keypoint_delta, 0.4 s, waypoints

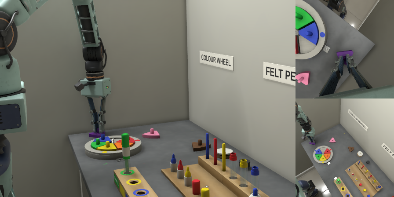R -202 403 1461, 0 100 0, -92 0 39, 12. Base. Camera 1239, -1 20 98, 100 5 0

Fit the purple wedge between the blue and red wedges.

R502456498489501506510501496 B500500500
